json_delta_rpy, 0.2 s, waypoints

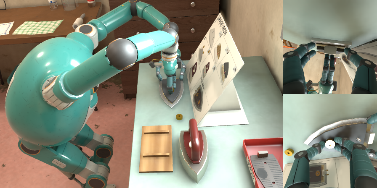R 490 -58 40, 0 0 -100, 9 100 0, 22, tips 0 -21 146, 12 19 146, -12 19 147. L 490 51 25, -5 -79 -61, 100 -1 -7, 76, tips 0 47 146, 12 -46 147, -12 -46 147. Base. Camera 495 -1163 830, -10 80 -59, 99 5 -9

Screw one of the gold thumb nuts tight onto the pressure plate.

{"right": {"position": {"x": 1.4, "y": -0.6, "z": 6.1}, "rotation": {"roll": 0.0, "pitch": 0.0, "yaw": 9.1}, "thumb": {"thumb_x": 0.0, "thumb_y": 0.5, "thumb_z": -0.2}, "index": {"index_x": 0.0, "index_y": 0.3, "index_z": 0.0}, "middle": {"middle_x": 0.0, "middle_y": 0.4, "middle_z": -0.1}}, "left": {"position": {"x": -1.3, "y": 0.5, "z": -9.5}, "rotation": {"roll": 0.6, "pitch": 1.5, "yaw": 0.0}, "thumb": {"thumb_x": 0.0, "thumb_y": -0.9, "thumb_z": -0.3}, "index": {"index_x": 0.0, "index_y": 1.8, "index_z": 0.0}}}
